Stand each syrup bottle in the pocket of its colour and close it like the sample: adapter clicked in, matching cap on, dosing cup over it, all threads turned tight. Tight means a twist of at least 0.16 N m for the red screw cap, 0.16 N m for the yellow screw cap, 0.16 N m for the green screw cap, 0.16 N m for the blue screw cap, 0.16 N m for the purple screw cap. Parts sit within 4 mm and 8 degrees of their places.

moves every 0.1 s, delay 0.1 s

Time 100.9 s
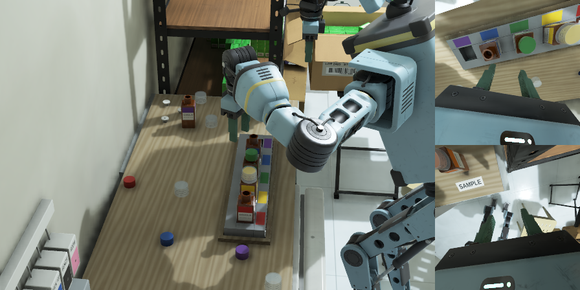C533 R570734728500600500512500599056e622680786 L510739626500600500448500415055e551706559

L466500558500486501505
L466501558500486501500e457502553
L465501558501486501504
L465501558500486501500
L466502558500486501500
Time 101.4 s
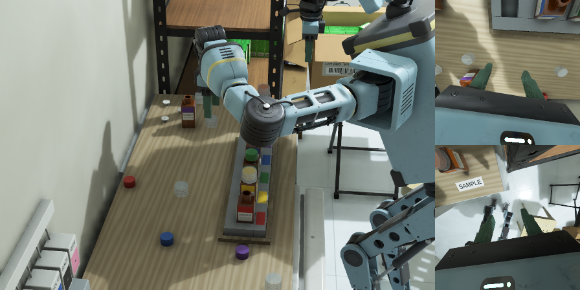C533 R570734728500600500512500599056e622680786 L492739659501600500473500404064e525708589

L465503558500486502500
L466503555500487502500e486494561
L472502544501489501500
L480500531501492501500
L489500515500496501500
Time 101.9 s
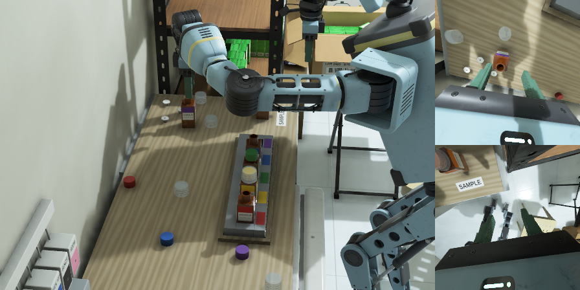C533 R570734729500600500512500599056e622680786 L477740688501600500497500400064e516707622

L496499504
hold
L499500499
L499502500
L501511500500501500500
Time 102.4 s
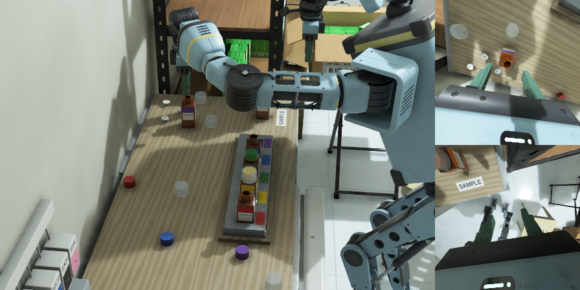C533 R570734728500600500512500599056e622680786 L475740690500600500499500400064e515706628

L502521500500503500500
L502525499
L501525499500501500495
L500524500
L500523500500500500492
